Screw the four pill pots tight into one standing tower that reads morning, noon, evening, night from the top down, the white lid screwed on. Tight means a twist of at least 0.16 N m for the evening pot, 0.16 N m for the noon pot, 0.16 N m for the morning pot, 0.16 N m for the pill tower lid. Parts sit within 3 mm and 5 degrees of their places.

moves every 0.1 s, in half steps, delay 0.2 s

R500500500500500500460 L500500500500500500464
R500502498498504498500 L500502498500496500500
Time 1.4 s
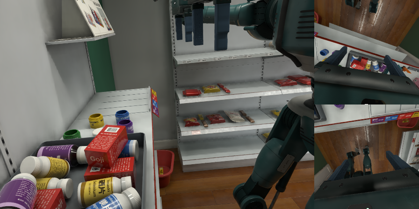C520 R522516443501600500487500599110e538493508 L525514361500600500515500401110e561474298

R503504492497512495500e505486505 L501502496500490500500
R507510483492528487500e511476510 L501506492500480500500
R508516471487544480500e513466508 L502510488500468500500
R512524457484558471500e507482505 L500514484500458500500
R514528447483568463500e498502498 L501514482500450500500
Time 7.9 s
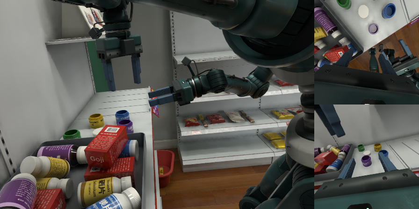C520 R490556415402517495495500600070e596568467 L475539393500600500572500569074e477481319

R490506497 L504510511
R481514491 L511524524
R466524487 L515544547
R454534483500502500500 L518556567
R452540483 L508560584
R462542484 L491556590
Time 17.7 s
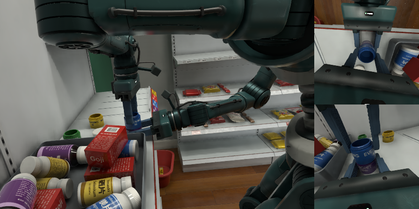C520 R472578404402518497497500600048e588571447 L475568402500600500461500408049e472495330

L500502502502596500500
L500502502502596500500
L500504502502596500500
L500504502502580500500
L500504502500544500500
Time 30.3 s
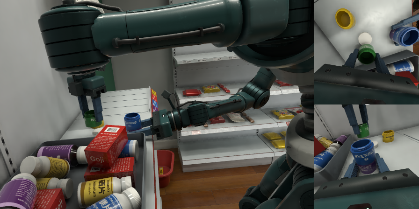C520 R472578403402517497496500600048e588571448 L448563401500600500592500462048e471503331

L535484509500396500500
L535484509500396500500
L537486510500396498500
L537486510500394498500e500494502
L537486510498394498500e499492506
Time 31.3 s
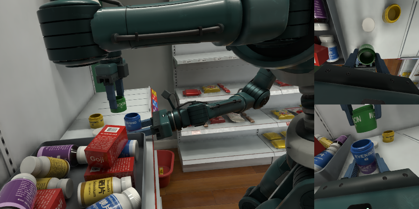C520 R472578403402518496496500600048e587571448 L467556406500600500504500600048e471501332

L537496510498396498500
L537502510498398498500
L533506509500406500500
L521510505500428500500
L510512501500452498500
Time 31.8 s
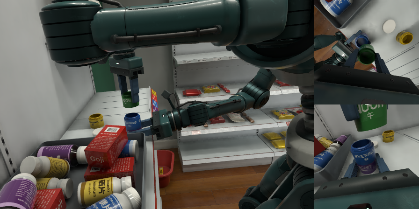C520 R472578403402517496496500600048e588571448 L478555409500600500418500557048e471502335

L502508500500476498500
hold
hold
hold
hold
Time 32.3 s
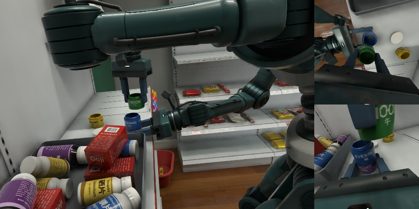C520 R472578403402517496496500600048e588571448 L479556409500600500407500537048e471503335

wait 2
L495502491
L491504480
L486508472
L486510472e504494470
Re503494496 L489512476498500502500e503496478
L492510485
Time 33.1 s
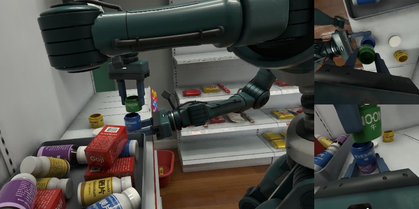C520 R472578403402517497496500600048e588571448 L476558404500600500407500537048e472502330

L495512493
L498512498
L500508500
L500506500
hold
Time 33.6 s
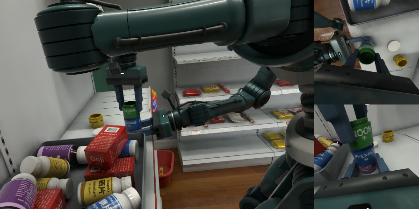C520 R472578404402517497497500600048e588571447 L475561402500600499407500537048e472503328

hold
R500500498
L500502500
L500504500502504500500
L500504500502530500500
L500504502500560500500
L500502502500582500500
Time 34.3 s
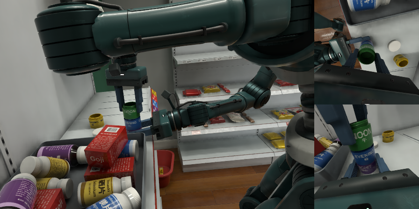C520 R472578404402517497497500600048e588571447 L475561402500600500414500550048e472503328

L500502502502592500500
L500504502502596500500
L500504502502596500500
L500502502502596500500
L500502502502594500500
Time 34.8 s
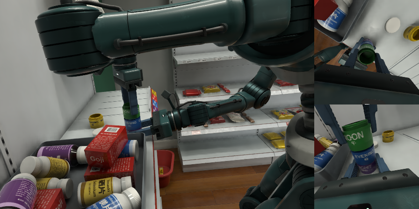C520 R472578404402518497497500600048e588571447 L475561402500600499480501598048e472504328

L500502502502596500500
L500502502502596500500
L500502502502594500500
L500502502504594501500
L500502502504594501500
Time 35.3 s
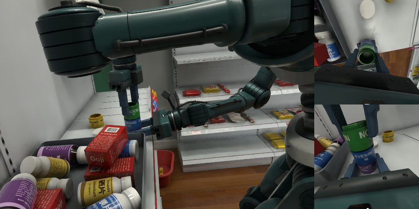C520 R472578404402518497497500600048e588571447 L475561402500600499555501584048e472504328

L500502502502596500500
L500502502502596500500
L500502502502596500500
L500502502502594500500
L500502502502594500500
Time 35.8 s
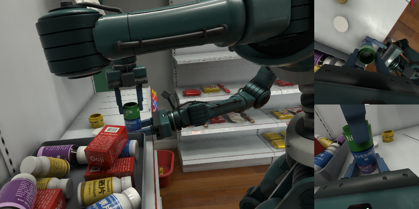C520 R472578404402518497497500600048e588571447 L475561402500600500600500503048e472504328

L500502502502594500500
L500502502502594500500
L500502502502596500500
L500502502502594500500
L500502502502594500500
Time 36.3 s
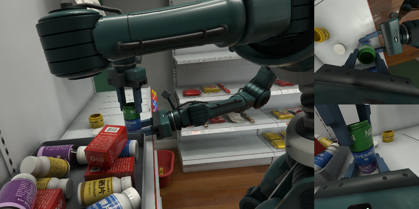C520 R472578404402518497497500600048e588571447 L475561402500600500573500431048e472505328

L500502502502596500500
L500502502502596500500
L500502502502596500500
L500502502502596500500
L500502502502594500500
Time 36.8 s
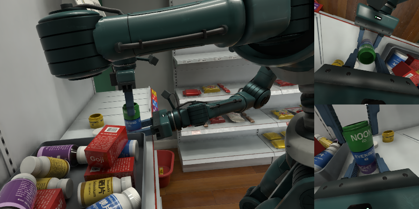C520 R472578404402518497497500600048e588571447 L475561402500600499494499400048e472505328

L500502502502596500500
L500502502502594500500
L500502502502596500500
L500504502502596500500
L500504502502592500500
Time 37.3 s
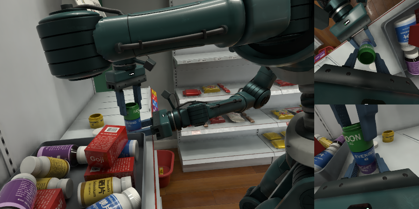C520 R472578404402518497497500600048e588571447 L475561402500600499415500447048e472505328

L500504500502564500500
L500504500502528500500
hold
hold
L500504502500498500514
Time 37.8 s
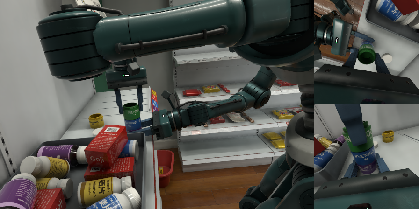C520 R472578404402518497497500600048e588571447 L475561402500600499402500483048e472505328

hold
hold
hold
L500498498502494500500
L500496500500480500500
